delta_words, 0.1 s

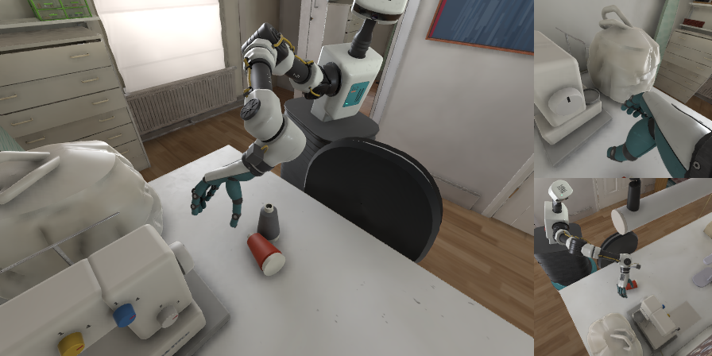R -111 407 355, -22 88 -41, -94 -7 34, 75, tips 15 2 124, 21 92 126, 4 92 126, -13 92 122, -27 93 108. Camera 564, 0 65 76, 100 -1 0

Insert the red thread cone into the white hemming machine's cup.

R right 20 down 14 near 7 tipaway 5 ccw 9 tipright 2 close 1t500500500i500500500m500500500r500500500l500500500
